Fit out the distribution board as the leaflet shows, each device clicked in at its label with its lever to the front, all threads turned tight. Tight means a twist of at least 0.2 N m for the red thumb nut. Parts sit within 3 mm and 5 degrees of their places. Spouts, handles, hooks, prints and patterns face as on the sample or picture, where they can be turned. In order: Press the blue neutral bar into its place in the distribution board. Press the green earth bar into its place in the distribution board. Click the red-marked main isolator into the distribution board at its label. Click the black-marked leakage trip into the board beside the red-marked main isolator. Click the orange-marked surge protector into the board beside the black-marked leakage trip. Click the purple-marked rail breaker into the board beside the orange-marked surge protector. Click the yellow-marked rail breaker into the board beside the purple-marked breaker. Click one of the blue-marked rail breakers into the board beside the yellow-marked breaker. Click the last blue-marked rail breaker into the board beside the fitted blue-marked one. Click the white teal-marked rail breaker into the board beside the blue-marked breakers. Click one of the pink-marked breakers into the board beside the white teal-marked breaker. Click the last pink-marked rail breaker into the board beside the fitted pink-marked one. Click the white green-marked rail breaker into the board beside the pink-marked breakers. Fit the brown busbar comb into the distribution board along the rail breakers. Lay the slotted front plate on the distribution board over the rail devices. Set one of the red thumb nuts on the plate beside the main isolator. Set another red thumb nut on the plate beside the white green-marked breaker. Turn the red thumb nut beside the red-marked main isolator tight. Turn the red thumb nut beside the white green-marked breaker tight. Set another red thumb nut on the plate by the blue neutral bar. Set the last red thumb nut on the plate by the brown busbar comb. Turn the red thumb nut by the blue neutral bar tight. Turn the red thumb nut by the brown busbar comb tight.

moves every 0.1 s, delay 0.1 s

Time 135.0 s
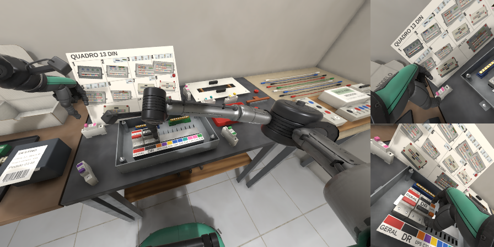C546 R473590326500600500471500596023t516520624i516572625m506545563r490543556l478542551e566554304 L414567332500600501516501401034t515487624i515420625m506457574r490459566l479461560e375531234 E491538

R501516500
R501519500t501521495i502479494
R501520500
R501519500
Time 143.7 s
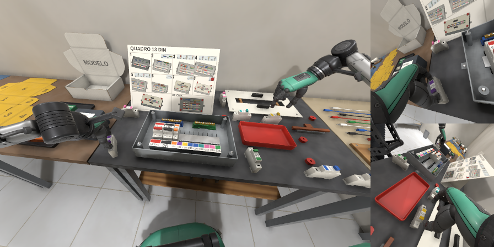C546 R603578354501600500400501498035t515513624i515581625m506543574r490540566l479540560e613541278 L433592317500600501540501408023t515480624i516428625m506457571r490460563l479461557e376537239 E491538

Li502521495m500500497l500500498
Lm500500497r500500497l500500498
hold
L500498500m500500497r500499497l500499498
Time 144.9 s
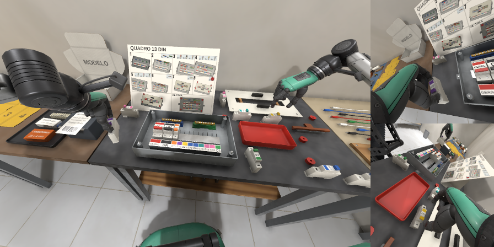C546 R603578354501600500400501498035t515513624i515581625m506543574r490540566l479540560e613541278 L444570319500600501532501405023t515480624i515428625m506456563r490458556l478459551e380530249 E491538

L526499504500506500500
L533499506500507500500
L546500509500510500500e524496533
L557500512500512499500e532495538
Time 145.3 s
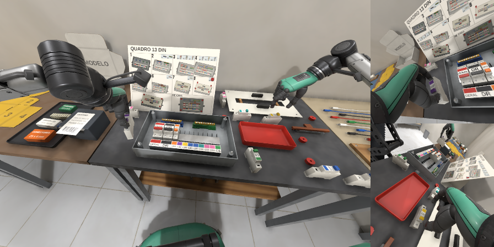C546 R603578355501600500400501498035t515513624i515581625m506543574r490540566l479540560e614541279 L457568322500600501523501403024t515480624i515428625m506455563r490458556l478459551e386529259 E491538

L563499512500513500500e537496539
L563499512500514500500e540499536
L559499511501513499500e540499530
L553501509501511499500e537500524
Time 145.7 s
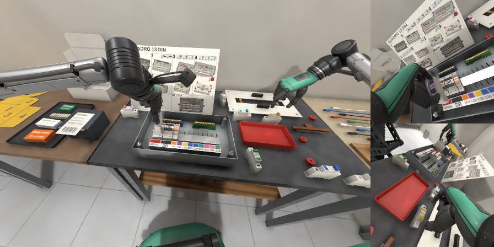C546 R603579354501600500400501498035t515513624i515581625m506543574r490540566l479540560e613541278 L485568327499600500501500400023t515480624i515428625m506455563r490458556l478459551e406527278 E491538

L537503507501508499500e528502516
L521506504500505499500e514503508
L507505502
hold
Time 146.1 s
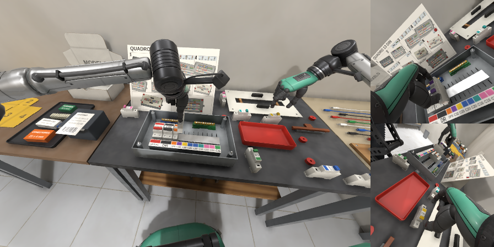C546 R603579354501600500400501498035t515513624i515581625m506543574r490540566l479540560e613541278 L499570330500600500491500400023t515480624i515428625m506455563r490458556l478459551e414528283 E491538

L499500500501500500500
hold
hold
L500499500
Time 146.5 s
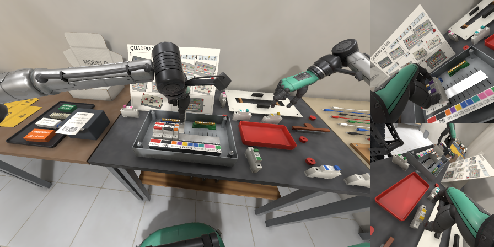C546 R603578354501600500400501498035t515513624i515581625m506543574r490540566l479540560e613541278 L500570330500600501490501400023t515480624i515428625m506455563r490458556l478459551e414528283 E491538

hold
hold
L499508500500500499500
L499518501
L499528501500500499500
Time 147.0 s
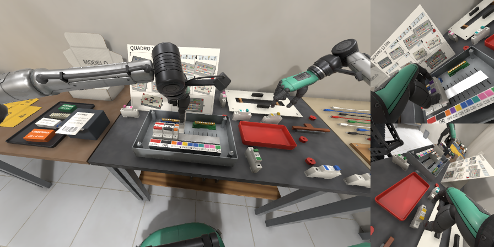C546 R603578354501600500400501498035t515513624i515581625m506543574r490540566l479540560e613541278 L499572330500600501491501400023t515480624i515428625m506455563r490458556l478459551e414528283 E491538

L499532500
L499529500
L498521500
L498514500e499504499
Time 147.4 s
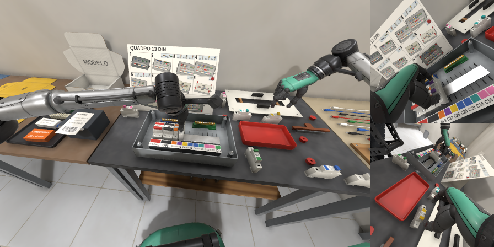C546 R603578354501600500400501498035t515513624i515581625m506543574r490540566l479540560e614541278 L499584330501600501490501400023t515480624i515428625m506455563r490458556l478459551e413535282 E491538

L499511499e499501499
L499509499
L500509499
L500509500
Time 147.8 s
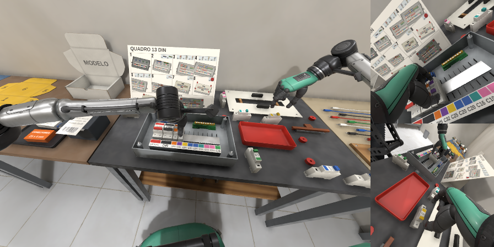C546 R603579355501600500400501498035t515513624i515581625m506543574r490540566l479540560e613541279 L499590331501600501490501400024t515480624i515428625m506455563r490458556l478459551e413537282 E491538

R500501500 L499513500
R501509501 L499516500
R503518502500499500500 L498519501
R503524502 L499519500
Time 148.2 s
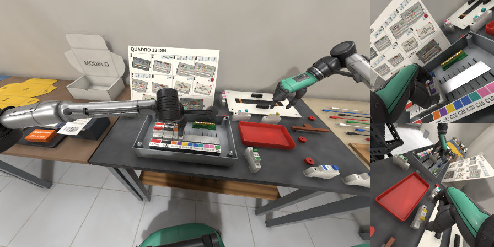C546 R603581355501600500400501498035t515513624i515581625m506543574r490540566l479540560e613542279 L499591332502600502490502400024t514480624i515428625m506455563r490458556l478459551e413538283 E491538

R503525503 L499518500
R502522503 L499513500
R500518503t500503500i500497500 L499506500
R500510502t500509500i500491500 L499500500
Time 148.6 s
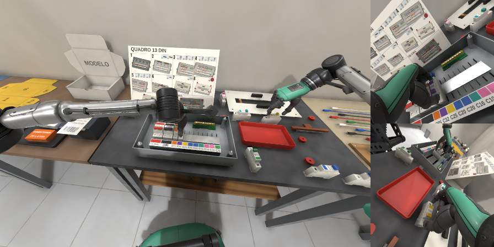C546 R604590355501600500400501497035t515513624i515581625m506543574r490540566l479540560e613545279 L499590331502600501491502400024t514480624i515428625m506455563r490458556l478459551e413538283 E491538

R500503501t500512500i500488500 L500495499
R500499500500500501500t500511500i500489500 L500494499
Rt500502499i501497499
Rt501509498i502489497m500500498r500500498l500500498
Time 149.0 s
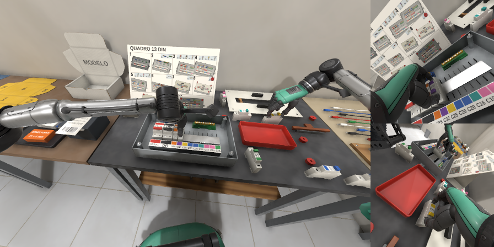C546 R604592354500600500400500497024t515520625i514574626m506543574r490540566l479540560e613545278 L498590330501600501491501400024t514480624i515428625m506455563r490458556l478459551e413538282 E491538

Rt502518496i503481495m500500497r500500497
Rt502520495m500500497l501500497
Rt502522495i503479495m500500497r500500497
R500497499m500500497r500500497l501500498 Lt501484497i502516496
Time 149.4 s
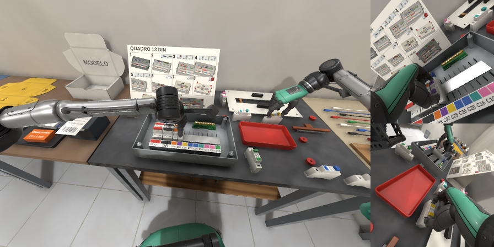C546 R604592354500600500400500497023t515520624i515573625m506543571r490540563l479540557e613545278 L499590330501600501490501400024t514480624i515428625m506455563r490458556l478459551e413538282 E491538

R499488499m500500497r500500497l500500498 L500495500t501494499i501505499
R497477498500501500500m500500497r500500497l500500498 Lt500501500i500499500
R489463496500505500500 Lt500501500i500498500
R478455494500511500500m500500497r500501497l500501498 L499496499t500501500i500497500
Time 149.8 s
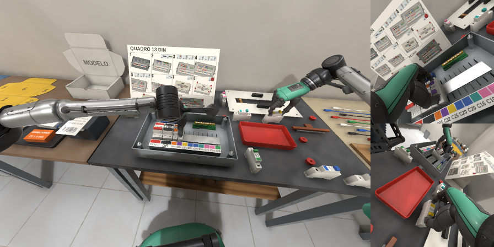C546 R603586354500600500400500498023t515520624i516572625m506543567r491540560l479540555e614543277 L499589331502600502490502400027t514483624i515427625m506455563r490458556l478459551e413537282 E491538

R463462491500519500500 L498490499t500501500i500497500
R450475488500525500500 L494482499t500502500i500497500
R441487485500528500500m500501498r499501498l500501498 L481477499499502500500t500505500i500494500m500501505r500502503l500501501e481487490
R438495484500529501500 L465477499500504500500m500501506r500502506l501502505e469486481
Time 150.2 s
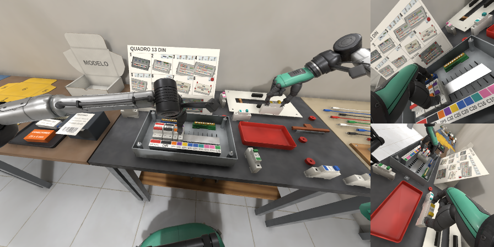C546 R589572351501600500403501523023t515520624i516572625m506543565r491541558l479541553e620540268 L498584331501600501491501400029t514484624i515424625m506455563r490458556l478459551e412535282 E491538

R437499484500530501500 L451483499500505500500t501503500m500500506r500501505l500501504
R437500484501531501500m500501499r500502499 L443490499500506500500m500500506r500500503l501501503
R438500485501530501500 L440493499499506501500m500500505r500500502l500500502
R438500485500530501500e495503514 L439494499499506501500m500501504
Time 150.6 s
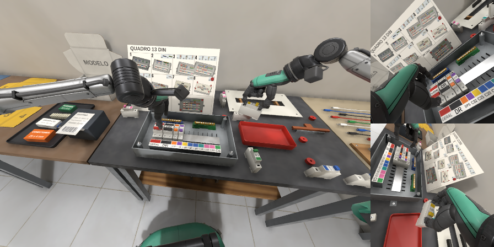C546 R563571344501600500422501562023t515520624i516572625m506545563r490542556l478542551e624537259 L479577330501600502483502401035t515488624i515419625m506456570r490459561l478460555e396532270 E491538

R438500485500530501500 L440493500500506500500t500499500r500500502l500500502
R438499485500531501500 L440494499500506500500m500500501r500500502
R438500485500531501500t503521495i501479495 L439494499500506501500m500500501r500500502l501500502e479498458
R439498486501531501500 L439493500500506501500r500500502e483497460
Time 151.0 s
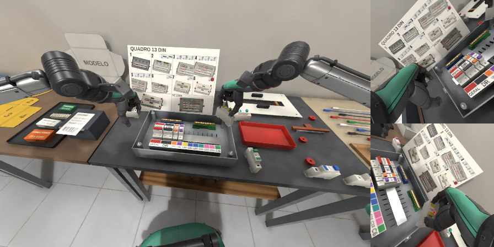C546 R533571336500600499461501592024t515520624i516572625m506545563r490543556l478542551e614542277 L449574330501600501474501404034t515487624i515419625m506456574r490459564l478461557e379532246 E491538

R441499486500530501500 L440493500500506500500r500500502l501500502e487499463
R445499487500527500500 L440493499500506500500
R457499489500521500500e445501536 L440493499500506501500
R471499492500514500500e464494521 L440494499500506501500
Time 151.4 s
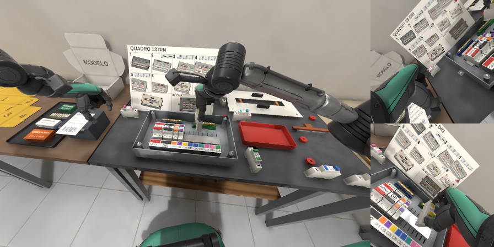C546 R509571330499600500501500600024t517520624i514572625m506545563r490543556l478542551e590546298 L423571329500600501465501406034t515487624i515419625m506457574r490459566l479461559e375532231 E491538

R487500496500507500500e482494510 L443493499500506501500
L448493499500506501500
R501500500 L460496499
L473496500500503500500
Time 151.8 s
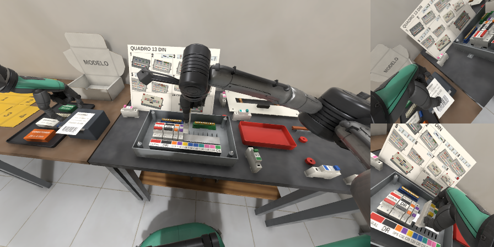C546 R504571329499600500511500599024t517520624i514572625m506545563r490543556l478542551e585544300 L402568329500600501458501409034t515487624i515419625m506457574r490459566l479461559e374532227 E491538

L487498500
hold
Rt500522495
hold
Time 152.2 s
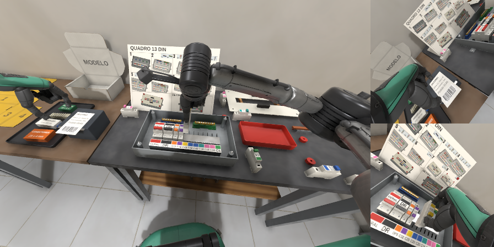C546 R504571329499600500511500599024t517520624i514572625m506545563r490543556l478542551e585544300 L395567329500600501456501410034t515487624i515419625m506457574r490459566l479461559e374533226 E491538

L500500500
hold
R500500500
hold
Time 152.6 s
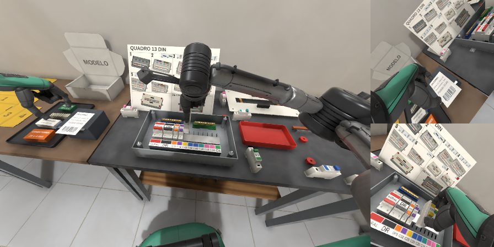C546 R504571329499600500511500599024t516520624i514572625m506545563r490543556l478542551e585544300 L395568329500600501456501410034t515487624i515419625m506457574r490459566l479461559e374533226 E491538

R500500500
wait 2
R500511499
R500523498
R501531499
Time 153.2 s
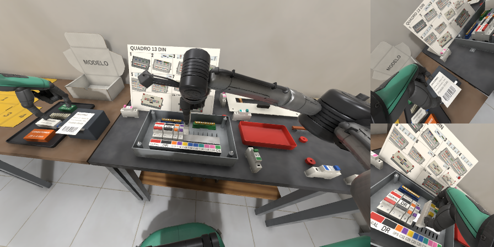C546 R504574329499600500511500599024t516520624i514572625m506545563r490543556l478542551e585545300 L395568329500600501456501410034t515487624i515419625m506457574r490459566l479461559e374533226 E491538

R500534500
R499529500
R498520500
R498513500e500502499
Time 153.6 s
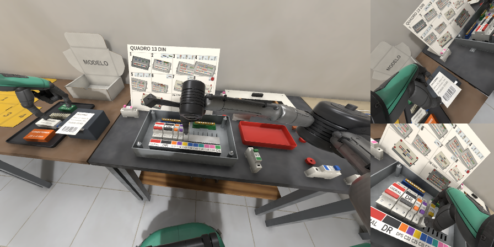C546 R503587329499600500511500599024t516520624i514572625m506545563r490543556l478542551e586551298 L395568329500600501456501410034t515487624i515419625m506457574r490459566l479461559e374533226 E491538

R499511499
R500510500
R501511499t500521495i503479494
R501515500
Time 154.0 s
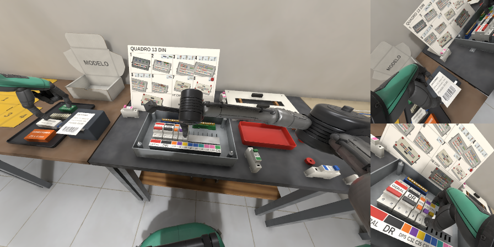C546 R503591330498600501511499599024t515520624i514572625m506545563r490543556l478542551e586552298 L395568329500600501456501410034t515487624i515419625m506457574r490459566l479461559e374533227 E491538

R501518500t502521495
R501519500
R500518500
R500513500
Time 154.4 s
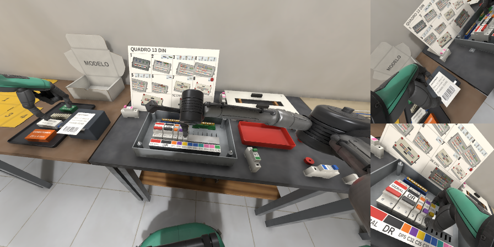C546 R503591330497600501511499599024t515520624i514572625m506545563r490543556l478542551e587553299 L395568329500600501456501410034t515487624i515419625m506457574r490459566l479461559e373533227 E491538

R500507499
R500501499
R500496499
R500495499
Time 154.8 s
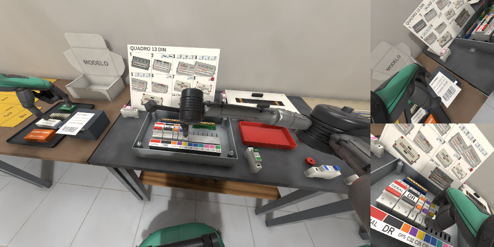C546 R503590329499600500511500599024t515520624i514572625m506545563r490543556l478542551e587553298 L395568329500600501456501410034t515487624i515419625m506457574r490459566l479461559e374533226 E491538

hold
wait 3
Rt501511498i502489498
Rt500501500i500501500
Rt500499500
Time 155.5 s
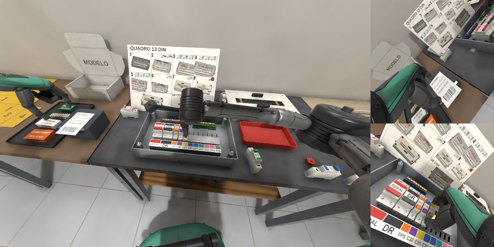C546 R503590329499600500511500599024t515520624i514573625m506545563r490543556l478542551e586552298 L395568329500600501456501410034t515487624i515419625m506457574r490459566l479461559e374533226 E491538

Rt500499500i500501500
Rt500498500i500501500
Rt500497500i500502500
Rt500496500i500505500m500499504r500499504l500499501
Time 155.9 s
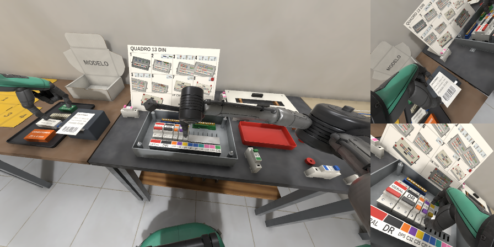C546 R503589329499600500511500599028t515518624i514575625m506545563r490543556l478542551e586552298 L395568329500600501456501410034t515487624i515419625m506457574r490459566l479461559e374533226 E491538

R500500500m500498507l500498505
Ri501502500m500498508r500498507l500499504
Rm500500507l500499503
Rm500500505r500500503l500500502
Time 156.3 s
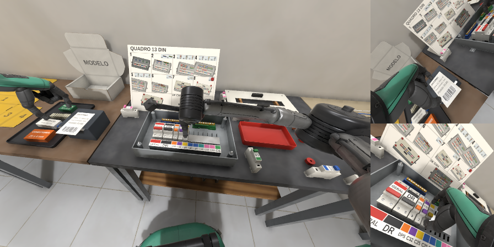C546 R503589329499600500511500599032t515514624i515579625m506543570r490541561l478540555e586552298 L395568329500600501456501410034t515487624i515419625m506457574r490459566l479461559e374533226 E491538

Rr500500502
R501495500500499500500r500500502l501500502
R502486500500498500500
R509479503500492500500t500499500i500502500r500500502l500500502
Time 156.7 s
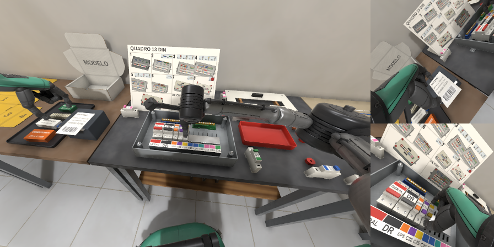C546 R503588329499600500510500600032t515514624i515579625m506543574r490541564l478540557e586552298 L395568329500600501456501410034t515487624i515419625m506457574r490459566l479461559e374533226 E491538

R520477508500482500500l500500502e532483486
R532481514500471500500
R543490518500461500500t500499500
R547497519499457500500
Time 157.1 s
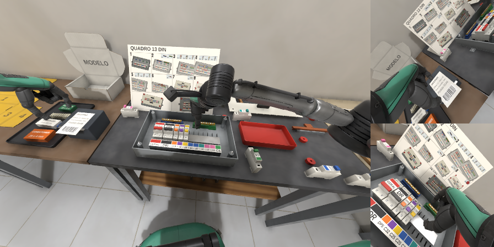C546 R513580333500600500478500597034t515513624i515581625m506543574r490541566l478540559e599546292 L395568329500600501456501410034t515487624i515419625m506457574r490459566l479461559e374533226 E491538

R546499518500459500500
R543499518500461501500
R542499519500462501500
R542499519501462501500
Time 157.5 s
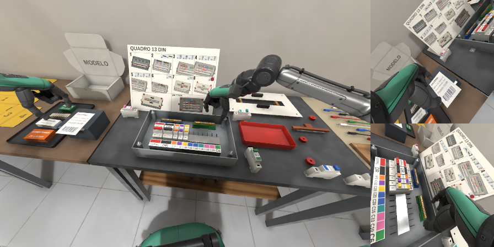C546 R532579341500600499426501568034t515513624i515581625m506543574r490541566l478540559e616542275 L395568329500600501456501410034t515487624i515419625m506457574r490459566l479461559e374533226 E491538

R543500519500460500500
R546499519500457499500
R547499520500455500500e481503525
R546499520500455500500e474500531
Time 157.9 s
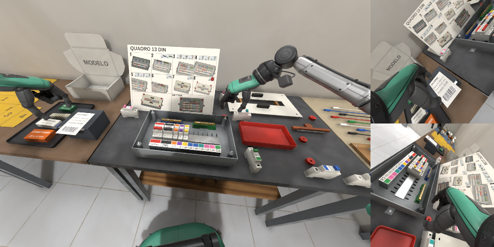C546 R551579350500600500401500514034t515513624i515581625m506543574r490541566l478540559e615543276 L395568329500600501456501410034t515487624i515419625m506457574r490459566l479461559e373533226 E491538

R540498517500460499500
R529499511500471499500
R518499507500482499500
R508500503500491498500
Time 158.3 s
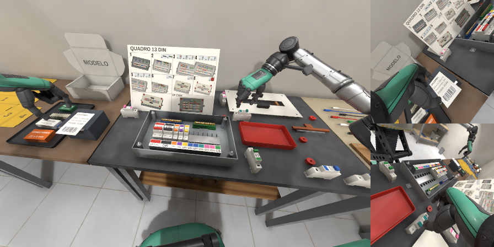C546 R567578357499600500407499463034t515513624i515581625m506543574r490541566l478540559e603542289 L395568329500600501456501410034t515487624i515419625m506457574r490459566l479461559e374533226 E491538

R502500500
hold
hold
hold
B500500498
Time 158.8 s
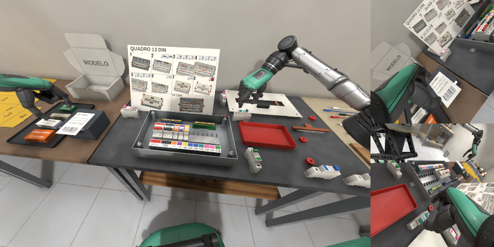C546 R568579357500600500408500460034t515513624i515581625m506543574r490541566l478540559e602542290 L395568329500600501456501410034t515487624i515419625m506457574r490459566l479461559e374533226 E491538

B498502489
B495504475
B492507460
B489509448
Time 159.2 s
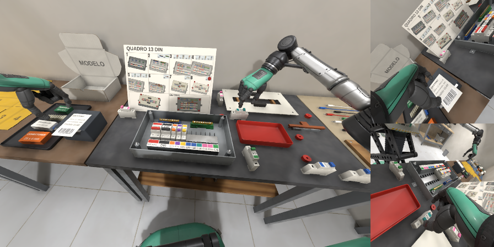C547 R568579357501600500408500460034t515513624i515581625m506543574r490541566l478540559e602542289 L395568329500600501456501410034t515487624i515419625m506457574r490459566l479461559e374533226 E491538

B487511439
B486512432
B486512427
B486512426
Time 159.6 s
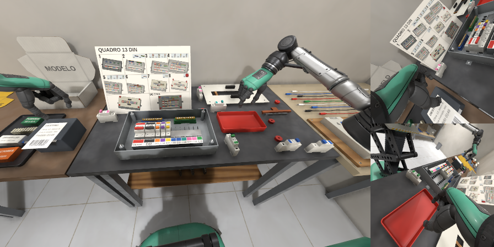C546 R568579357500600500408500460034t515513624i515581625m506543574r490541566l478540559e602542290 L395568329500600501456501410034t515487624i515419625m506457574r490459566l479461559e373533226 E491538

B486512428
B487512434
B488510443
B490508454
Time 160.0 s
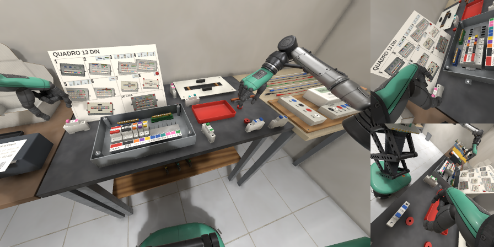C546 R568579357500600500408500460034t515513624i515581625m506543574r490541566l478540559e603542287 L395568329500600501456501410034t515487624i515419625m506457574r490459566l479461559e373533228 E491538

B493506466
B497503481
hold
hold
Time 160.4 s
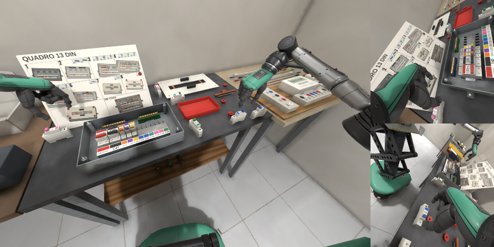C546 R568578357500600500408500460034t515513624i515581625m506543574r490541566l478540559e602542290 L395568329500600501456501410034t515487624i515419625m506457574r490459566l479461559e374533227 E491538

hold
hold
hold
R498508500500499500500
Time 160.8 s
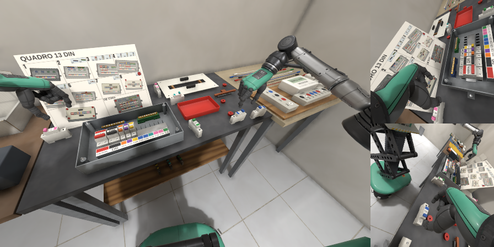C546 R568579357500600500408500460034t515513624i515581625m506543574r490541566l478540559e602542290 L395568329500600501456501410034t515487624i515419625m506457574r490459566l479461559e374533226 E491538

R495517502500498500500
R495522502500498500500
R496523502500498501500
R497521501
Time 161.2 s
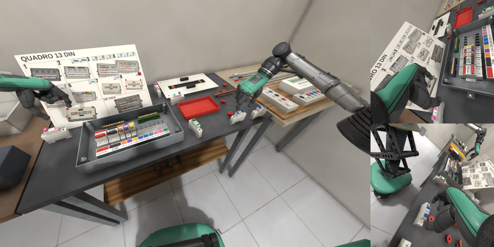C546 R566585357500600500409500458034t515513624i515581625m506543574r490541566l478540559e601544290 L395568329500600501456501410034t515487624i515419625m506457574r490459566l479461559e374533226 E491538

R499517500t500503500i500497500
R501509500t500509500i500492500
R500503500t500512500i500488500
Rt500511500i500489500
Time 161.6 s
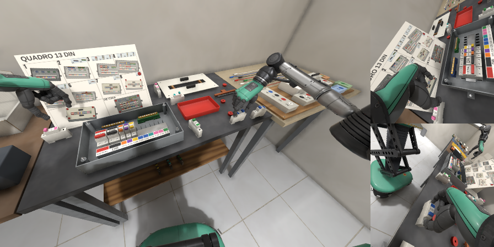C546 R566592358499600500410499457030t515516624i515578625m506543574r490541566l478540559e600547291 L395568329500600501456501410034t515487624i515419625m506457574r490459566l479461559e374533226 E491538

Rt501502499i501497499
Rt501510497i502489497m500500497r500500497l501500498
Rt502519495i503481495
Rm500500497l501500497
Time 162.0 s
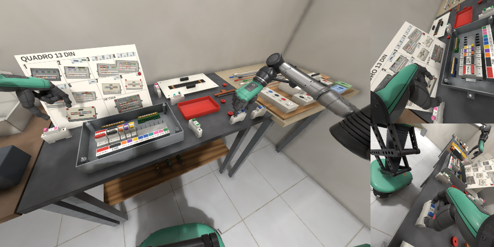C546 R565592358500600500410500457024t515520624i516573625m506543572r490541565l479540558e600547291 L395568329500600501456501410034t515487624i515419625m506457574r490459566l479461559e374533226 E491538

Rt502522495i502480495m500500497r500500497
Rm500500497l500500498
Rm500500497r500500497l500500498
Ri502480495m500500497r500500497l500500498
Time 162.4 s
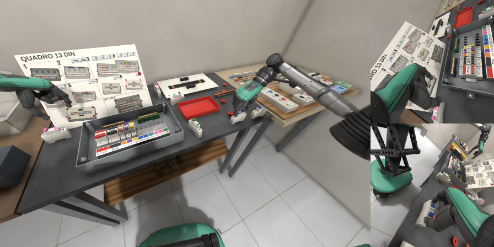C546 R565592358499600500410500457023t515521624i516573625m506543569r490541562l479540556e600547291 L395568329500600501456501410034t515487624i515419625m506457574r490459566l479461559e374533226 E491538

hold
R500498499m500500497r500501497l500501498
R500489499
R498478499500501500500
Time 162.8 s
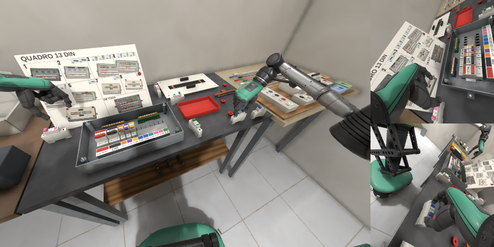C546 R565591358500600500410500457023t515521624i515573625m506543565r490541558l479540553e600546291 L395568329500600501456501410034t515487624i515419625m506457574r490459566l479461559e374533226 E491538

R490464498500504500500m500501498r499501498l500501498
R479455496500508500500e505486498
R464461493500515500500e508489495
R450473490500520500500e509496493
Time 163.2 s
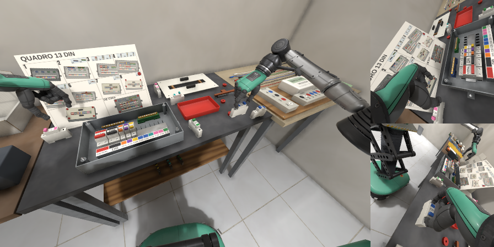C546 R561578357500600500407500463023t515521624i515573625m506544563r490542556l478541551e601543290 L395568329500600501456501410034t515487624i515419625m506457574r490459566l479461559e373533226 E491538

R443487488499523500500e507501494
R440496488499525500500e505502495
R440500488500525501500
R439500487501525501500
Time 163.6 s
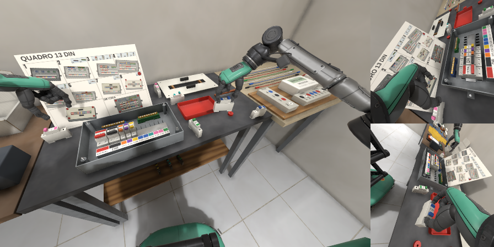C546 R538571352501600499400501495023t515521624i515573625m506544563r490542556l478542551e604542288 L395568329500600501456501410034t515487624i515419625m506457574r490459566l479461559e374533226 E491538

R439500487501525501500
R439500488500525501500
R438499488500525501500e478495517
R438499488501525500500
